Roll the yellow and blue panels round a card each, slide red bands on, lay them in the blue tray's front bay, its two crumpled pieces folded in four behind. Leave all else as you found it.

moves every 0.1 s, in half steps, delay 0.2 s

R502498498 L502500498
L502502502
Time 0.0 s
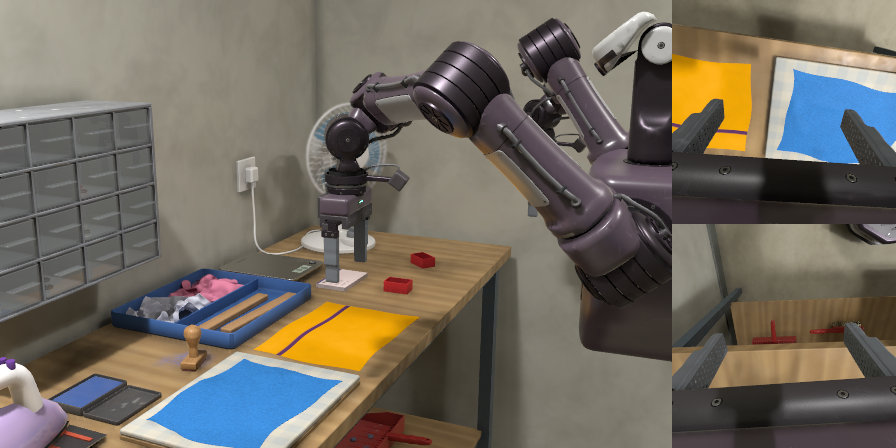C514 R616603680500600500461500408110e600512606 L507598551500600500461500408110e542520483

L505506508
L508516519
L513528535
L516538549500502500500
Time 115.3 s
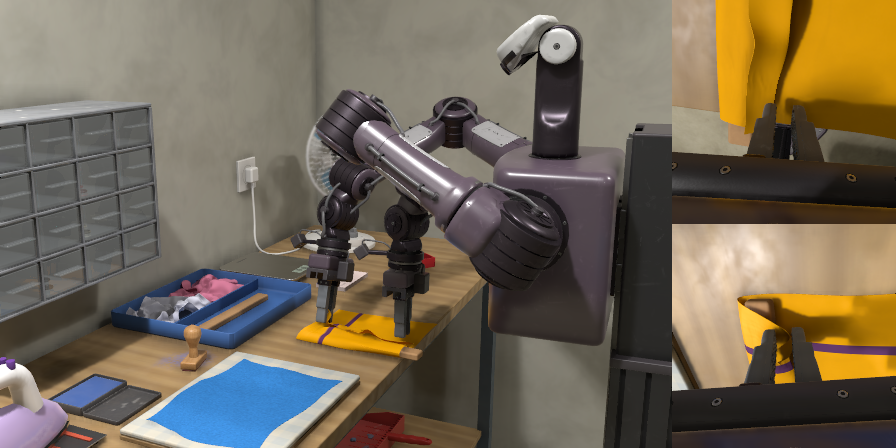C514 R496643611487595473545530584014e568550664 L534644595498600493542507591014e510538539

R509496517513500493500 L507490513508500495500
R509490515514500495500 L505486508506500498500
R509486511512500495500 L504484502
R506482505510500495500 L504482500
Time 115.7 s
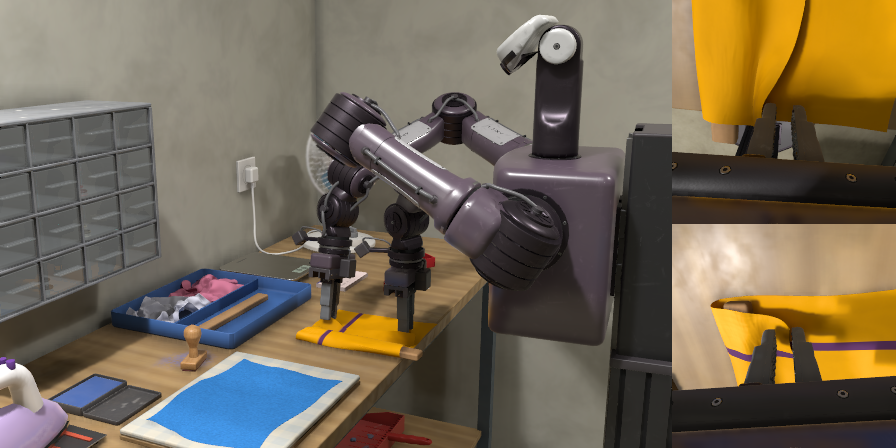C514 R498643616491598482546520587014e566547662 L536642598501600499542500591014e508538537

R502480502508500495500 L502480498
R502478500508500497500 L500480498
R502478500508500497500 L502482498
R502480500506498498500 L502484500
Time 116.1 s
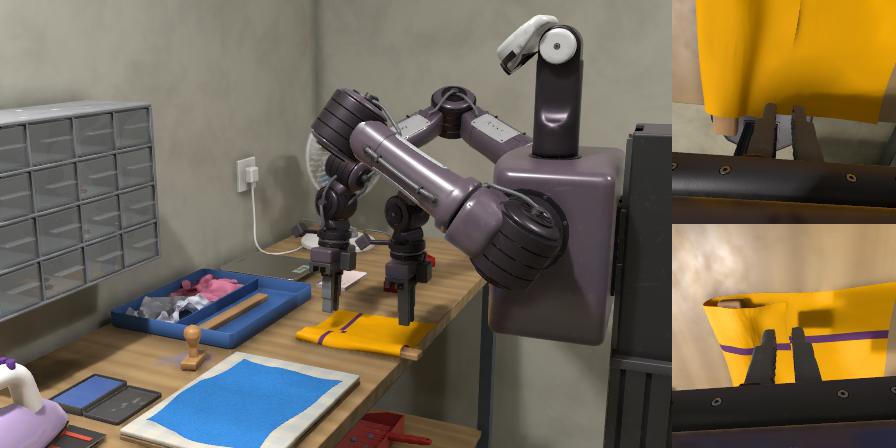C514 R499639617494599488547513587014e565544659 L536638598501600499542500591014e509536536

R502482500504500498500e495484484 L502486500
L500492498
R502496498502500500500
hold
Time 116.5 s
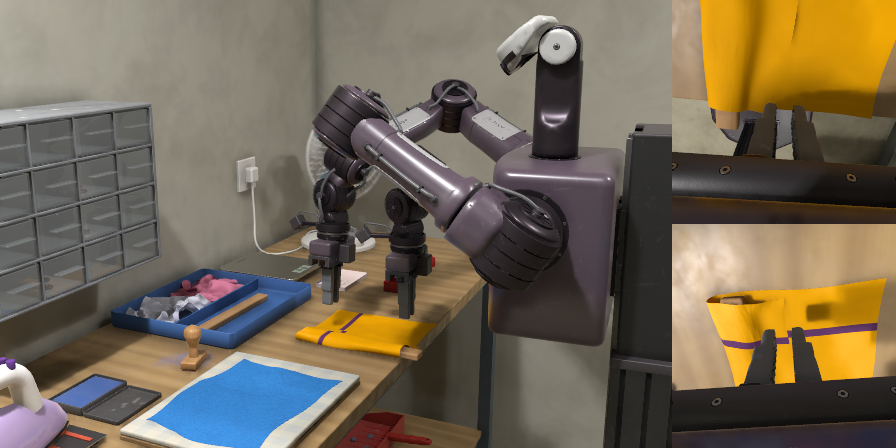C514 R499635617496600491547510588014e565540657 L536636599501600500542500591014e509535535

hold
L498496494500498500500
R502498500502500502503 L493492487500492500504
R500494504502500504500 L484486477500486500500
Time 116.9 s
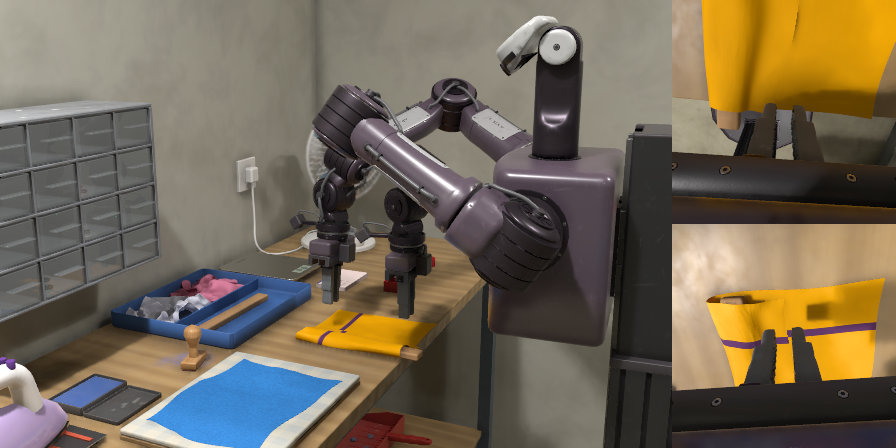C514 R499635618496600492547509588014e565540657 L535635598501600499541500591014e509535535

R501492506504500506505 L477480468500480500509
R501490510507500509500 L471476460500472500500e484488453
R501488514507500511509 L464472455500468500512
R501486516509500513500 L462470453500468500500
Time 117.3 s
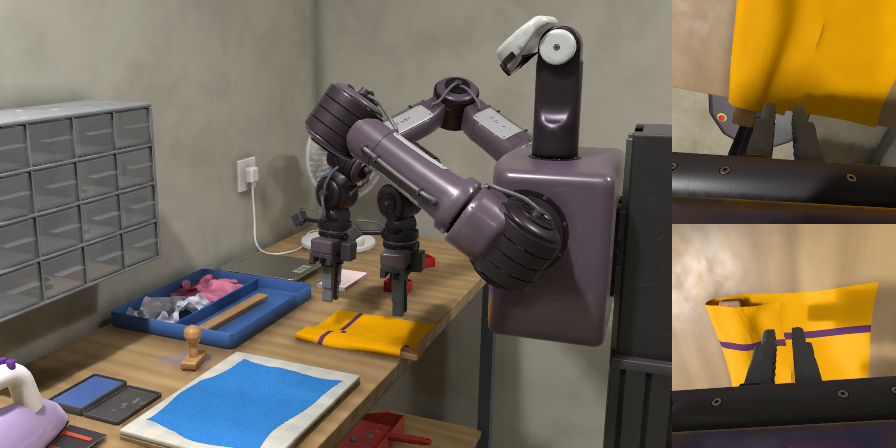C514 R499634619491599495546508588019e567539658 L530632592501600499527500596023e506534527

R500486518511500513503 L464470453500468500504
R500484520511500515500 L464472453500466500500
R500482522511500515504 L462472453500466500505
R502482522511498515500 L456472452498468502500
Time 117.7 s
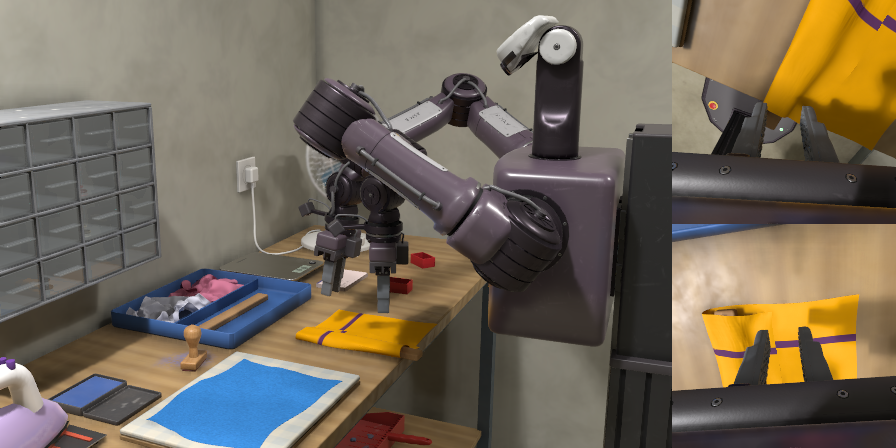C514 R499631624481598502545507589026e571538660 L522625582501600500502500600031e503532513

R500482522511498515504 L450472452498468500505e499492442
R500482520511500517500 L444474451500468500500e509484441
R500482520511500517504 L438474451500466500505e517478442
R502482522511500515500 L436474449500466500500
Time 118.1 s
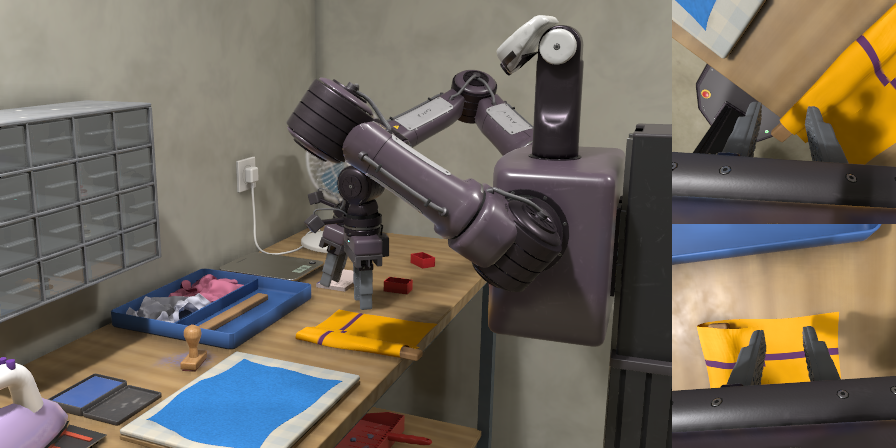C514 R498627629469594510544505590034e577536662 L511620572501600500477500597041e503530499

R502482522511500515503 L436474451500468502505e512492453
R500482520511500515500e517508513 L436474451498468502500e513492461
R502484520511500515503e513518517 L436474449498466500505e511494465
R502486518509500513500e513516515 L438474451500466500500e518488470
